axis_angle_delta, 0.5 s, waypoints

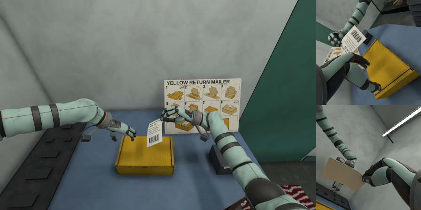R 538 -21 1038, -2 91 -41, 12 41 90, 0, tips 14 37 104, 18 43 105, 4 44 105. L 504 144 955, 14 0 -99, -8 100 -1, 59, tips 13 -4 105, 17 -75 105, 3 -76 106. Base. Head 0 35. Camera 115 1 1450, 78 0 -63, 0 -100 0

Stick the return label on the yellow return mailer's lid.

right position: 1.2 3.3 0.5; rotation: -0.07 0.13 0.99 7.0; thumb: 0.5 2.5 -1.4; index: -0.2 -2.1 -1.2; middle: 0.0 -0.8 -0.4
left position: 0.0 0.1 0.0; gripper: 5.9; thumb: 0.0 0.0 0.0; index: 0.0 0.0 0.0; middle: 0.0 0.0 0.0
base: 0.0 0.0 0.0
